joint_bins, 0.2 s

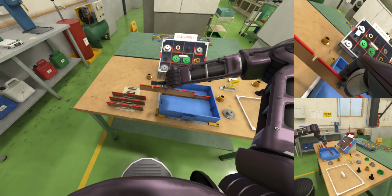R joints 111 36 -124 120 53 -68 105, 507 -109 120, 4 0 -100, 98 -18 4, 0, tips 12 36 103, 20 45 105, 5 45 104, -8 34 48, -18 34 44. Torso joints 635. Base. Head 0 52. Camera 126 -2 530, 62 0 -79, 0 -100 0

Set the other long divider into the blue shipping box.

133 161 121 144 117 133 113 0 128 128 128 128 128 128 128 128 128 128 128 128 128 128 128 128 128 128 128 128 128
